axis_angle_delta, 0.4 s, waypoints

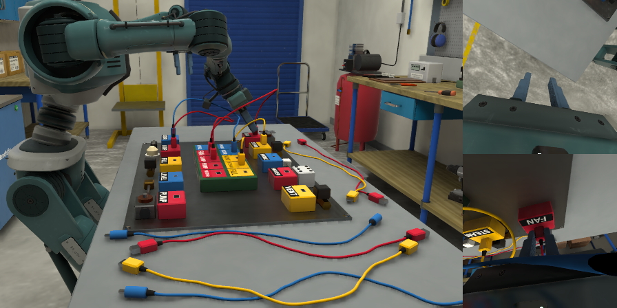R 519 34 63, 52 -1 -85, 0 100 -1, 18. L 328 398 202, 7 -22 -97, -95 -32 1, 36. Base. Camera 274 -1202 336, 14 95 -27, 99 -14 0

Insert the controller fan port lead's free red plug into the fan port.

right position: 0.1 0.0 0.1; rotation: 0.94 -0.33 -0.04 0.9; gripper: 3.3
left position: 0.0 0.0 0.0; rotation: -0.18 0.79 -0.59 0.2
base: 0.0 0.0 0.0
